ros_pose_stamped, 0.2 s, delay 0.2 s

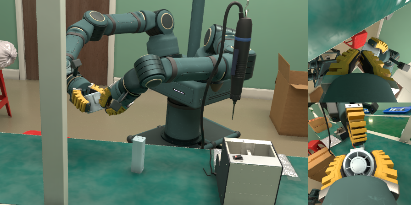R 675 217 140, -6 96 -27, 100 6 -1, 51. L 672 276 153, 14 -69 -71, 34 -64 69, 0. Camera 1327 1143 615, -64 -67 -38, -74 67 7
right_pose: {position: {x: 0.6753, y: 0.2174, z: 0.1402}, orientation: {x: -0.548, y: -0.578, z: -0.410, w: 0.445}}
right_gripper: {position: 0.0510}
left_pose: {position: {x: 0.6724, y: 0.2755, z: 0.1532}, orientation: {x: 0.905, y: 0.188, z: -0.002, w: 0.381}}
left_gripper: {position: 0.0001}

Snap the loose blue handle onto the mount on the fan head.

right_pose: {position: {x: 0.6775, y: 0.2175, z: 0.1405}, orientation: {x: -0.559, y: -0.590, z: -0.397, w: 0.427}}
right_gripper: {position: 0.0407}
left_pose: {position: {x: 0.6742, y: 0.2769, z: 0.1567}, orientation: {x: 0.901, y: 0.287, z: 0.016, w: 0.325}}
left_gripper: {position: 0.0000}
